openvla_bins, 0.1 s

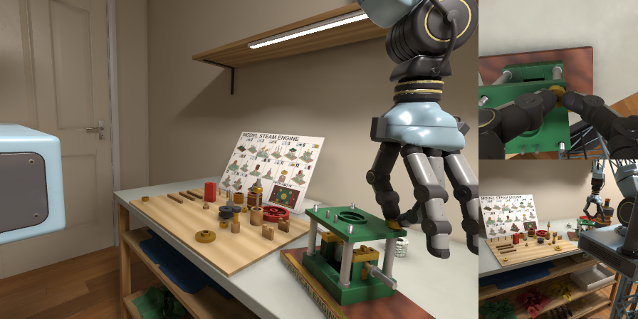R 262 87 383, -4 99 15, 14 16 -98, 4, tips 0 -14 171, 30 94 176, 0 13 175, -30 95 176. Camera 1096, 5 -99 -15

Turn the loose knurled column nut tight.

128 128 128 128 128 128 0 128 114 135 128 137 122 128 148 141 128 137 123
